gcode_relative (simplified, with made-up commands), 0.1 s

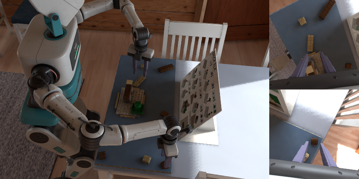R 564 -367 68, 0 0 -100, 18 -98 0, 45. L 442 129 124, -1 0 -100, 94 -35 -1, 46. Base. Camera 438 -1028 1224, -1 68 -73, 100 3 1

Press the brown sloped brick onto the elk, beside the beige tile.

T1 G91 G1 X-0.4 Y0.5 Z-4.0
T2 G91 G1 X15.9 Y14.8 Z-5.1 A0.2 B-0.4 C-4.0 S45.7
